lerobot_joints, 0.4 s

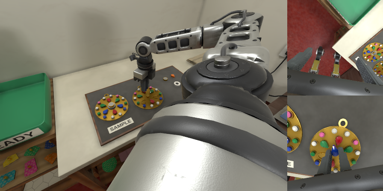R joints 73 97 -89 111 86 -74 18, 305 -471 844, 0 0 -100, -6 -100 0, 18. L joints 110 6 -86 69 -73 102 -114, 462 -12 1089, 0 0 -100, 0 -100 0, 110. Torso joints 374. Base. Head -60 45. Camera 81 -70 1250, 35 -61 -71, -87 -50 0
{"right_j1.pos": 72.6, "right_j2.pos": 97.4, "right_j3.pos": -89.2, "right_j4.pos": 111.1, "right_j5.pos": 86.0, "right_j6.pos": -73.9, "right_j7.pos": 17.9, "right_grip.pos": 16, "left_j1.pos": 110.0, "left_j2.pos": 6.3, "left_j3.pos": -86.4, "left_j4.pos": 69.5, "left_j5.pos": -73.0, "left_j6.pos": 102.1, "left_j7.pos": -114.4, "left_grip.pos": 100, "t1.pos": 374.5, "forward.pos": 0.0, "left.pos": 0.0, "turn_left.pos": 0.0, "pan.pos": -60.0, "tilt.pos": 45.1}

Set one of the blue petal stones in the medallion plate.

{"right_j1.pos": 75.6, "right_j2.pos": 107.6, "right_j3.pos": -96.9, "right_j4.pos": 116.3, "right_j5.pos": 84.9, "right_j6.pos": -69.6, "right_j7.pos": -18.4, "right_grip.pos": 0, "left_j1.pos": 110.1, "left_j2.pos": 6.2, "left_j3.pos": -86.4, "left_j4.pos": 69.3, "left_j5.pos": -73.0, "left_j6.pos": 102.2, "left_j7.pos": -114.4, "left_grip.pos": 100, "t1.pos": 374.1, "forward.pos": 0.0, "left.pos": 0.0, "turn_left.pos": 0.0, "pan.pos": -59.9, "tilt.pos": 45.1}
